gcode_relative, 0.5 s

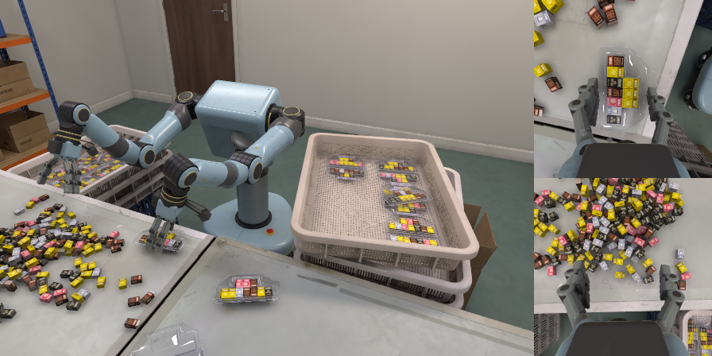R 790 -241 107, 59 0 -81, 0 -100 0, 104. L 769 113 28, 12 -33 -94, -98 -19 -6, 75. Camera 1322 683 674, -77 -35 -53, -41 91 -1

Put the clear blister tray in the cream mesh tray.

T2 G91 G1 X1.9 Y6.6 Z10.8 A-1.0 B-1.5 C19.0 S69.4
